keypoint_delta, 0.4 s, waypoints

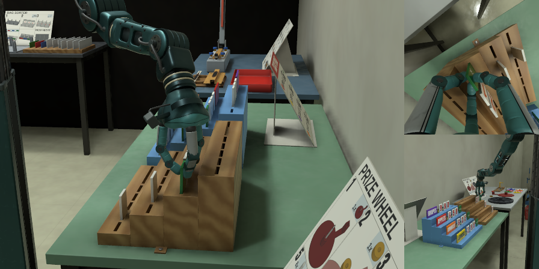R -38 364 938, 0 100 0, -39 0 92, 11, tips 0 -15 153, 10 6 151, -13 8 153. Base. Camera 519, 0 30 95, 100 1 0

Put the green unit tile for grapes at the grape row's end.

R500495500495500510504500490t500505497i493496497m507496496 B500500500
